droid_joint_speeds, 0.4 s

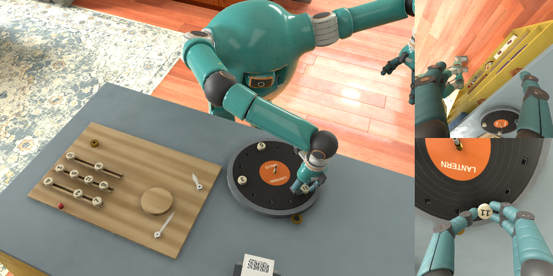R joints 133 35 -103 60 -56 81 122, 594 -24 52, -10 5 -99, -26 96 7, 18, tips 0 -17 145, 12 18 147, -12 17 146. L joints 137 112 -84 119 -65 105 38, 370 381 186, 0 1 -100, 100 -2 0, 126, tips 0 75 145, 12 -74 147, -12 -74 146. Torso joints 373. Base. Camera 1119 -456 986, -64 16 -75, 24 97 0

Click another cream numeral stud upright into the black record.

[-0.02, 0.00, -0.01, 0.02, -0.01, -0.03, 0.00, 0.97, 0.000, 0.000, 0.000, 0.000, 0.000, 0.000, 0.000, 0.000, 0.000, 0.00, 0.00, 0.00, 0.00, 0.00, 0.00, 0.00, 0.00, 0.000, 0.000, 0.000, 0.000, 0.000, 0.000, 0.000, 0.000, 0.000, 0.000, 0.000, 0.000, 0.000]
